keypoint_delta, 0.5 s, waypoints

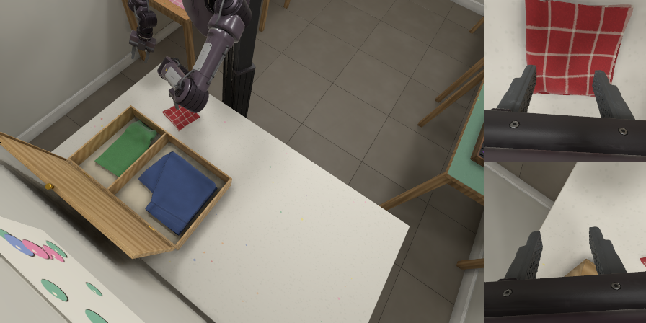R -418 1032 1021, -35 91 -20, 93 35 -4, 50. L -200 1123 828, -4 100 -3, -76 -5 -65, 60. Base. Camera 1208, 8 90 42, 100 -9 0

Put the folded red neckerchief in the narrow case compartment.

R500500500499500500499500500 L521529516499500501500500499 B500500500
